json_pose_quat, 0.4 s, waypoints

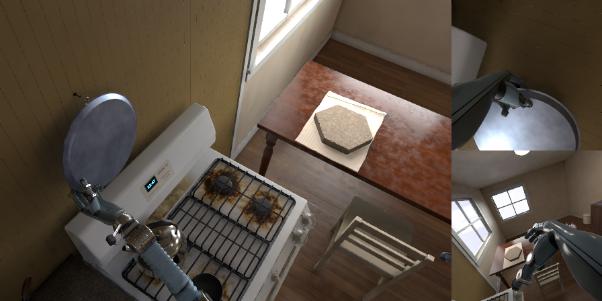R 482 -47 725, 31 77 -55, 92 -38 -1, 108, tips 16 23 126, 25 155 127, 7 155 127, -11 156 122, -28 156 103. L 231 865 464, 41 51 76, 22 -86 46, 0, tips 18 -86 124, 25 -100 125, 8 -100 127, -11 -103 122, -21 -65 83. Camera -59 264 1351, 56 28 -78, 53 -85 8
{"right": {"position": [0.482, -0.047, 0.725], "rotation": [0.267, -0.733, -0.487, -0.392], "gripper": 0.108, "thumb": [0.016, 0.023, 0.126], "index": [0.025, 0.155, 0.127], "middle": [0.007, 0.155, 0.127], "ring": [-0.011, 0.156, 0.122], "little": [-0.028, 0.156, 0.103]}, "left": {"position": [0.231, 0.865, 0.464], "rotation": [0.054, -0.232, -0.260, -0.936], "gripper": 0.000, "thumb": [0.018, -0.086, 0.124], "index": [0.025, -0.100, 0.125], "middle": [0.008, -0.100, 0.127], "ring": [-0.011, -0.103, 0.122], "little": [-0.021, -0.065, 0.083]}}

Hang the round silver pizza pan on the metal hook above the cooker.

{"right": {"position": [0.482, -0.048, 0.725]}, "left": {"position": [0.234, 0.878, 0.466], "rotation": [0.050, -0.229, -0.258, -0.937], "thumb": [0.021, -0.094, 0.120], "index": [0.024, -0.094, 0.122], "middle": [0.007, -0.093, 0.125], "ring": [-0.011, -0.094, 0.120], "little": [-0.020, -0.066, 0.083]}}
